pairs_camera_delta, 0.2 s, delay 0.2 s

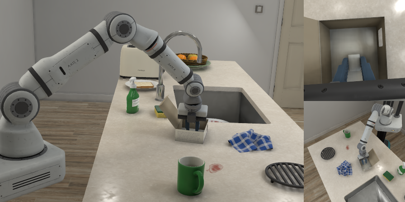R 163 121 1739, 4 81 59, 98 9 -19, 25. Camera 621, 4 -96 -28

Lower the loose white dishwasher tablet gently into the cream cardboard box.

position x=+0 y=+0 z=+0 rotation rx=-0.1 ry=+0.0 rz=+0.0 grip=+13
